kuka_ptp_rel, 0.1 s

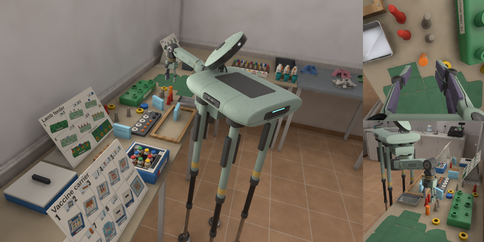R joints 43 109 -83 60 -77 105 -94, 836 -116 143, 0 0 -100, 91 41 0, 56. Torso joints 600. Base. Camera -791 899 949, 69 -49 -53, -54 -84 7

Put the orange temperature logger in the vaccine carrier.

PTP_REL {A1 0.94, A2 -1.48, A3 -0.54, A4 2.09, A5 -0.59, A6 -1.57, A7 0.72}
